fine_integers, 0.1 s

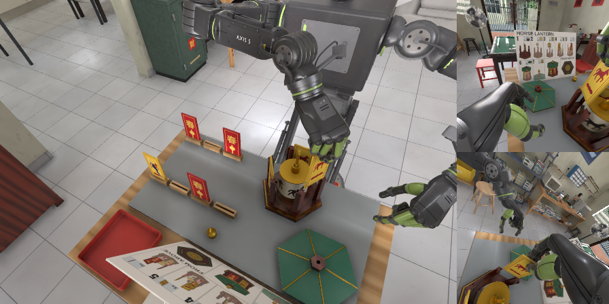R 476 119 282, 2 4 -100, 50 87 5, 0, tips 15 40 125, 24 54 126, 7 54 126, -10 43 56, -22 41 51. L 469 277 163, 0 -65 -76, -100 0 1, 34, tips 15 -13 124, 15 -80 125, 6 -44 74, -10 -40 66, -21 -39 60. Base. Camera 876 152 732, -52 -37 -76, -50 86 -8
47634,11934,28158,8085,30219,713,0,1533,3986,12490,2426,5422,12565,679,5417,12571,-1002,4268,5617,-2175,4142,5139,46945,27658,16293,18149,-18068,6601,3362,1508,-1318,12439,1507,-7992,12508,625,-4367,7426,-988,-4004,6589,-2129,-3936,5972,0,0,0

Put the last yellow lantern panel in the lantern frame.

47574,11831,27570,8128,30182,769,24,1636,5305,12066,2276,4839,12310,603,4745,12265,-1032,4210,5636,-2124,4100,5173,46922,27611,16335,18148,-18067,6612,3371,1522,-1287,12444,1554,-8043,12527,622,-4397,7487,-991,-4013,6581,-2103,-3946,5977,-3,-8,-1
